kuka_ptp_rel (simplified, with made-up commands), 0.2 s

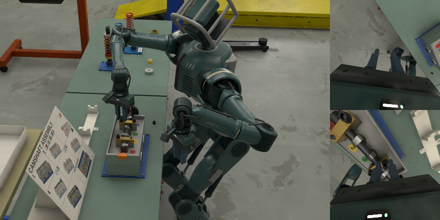R joints 103 10 -101 93 -77 81 -146, 418 26 157, 0 0 -100, 72 -69 0, 21. L joints 103 97 -80 118 100 -111 39, 298 451 243, 0 0 -100, 30 -96 0, 33. Torso joints 327. Base. Camera 727 1570 1229, -26 -79 -55, -95 30 2

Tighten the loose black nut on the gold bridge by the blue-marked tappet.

R: PTP_REL {A1 -0.55, A2 0.13, A3 0.71, A4 -0.03, A5 -0.52, A6 0.55, A7 -8.33}
